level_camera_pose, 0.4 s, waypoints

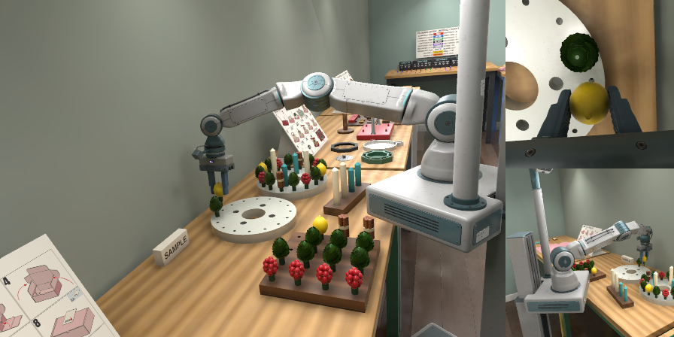R -171 454 1201, -4 100 -8, -88 0 48, 38. Base. Camera 559, -4 31 95, 99 12 0
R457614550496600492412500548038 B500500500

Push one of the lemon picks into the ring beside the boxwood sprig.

R458621550496600492412500548000
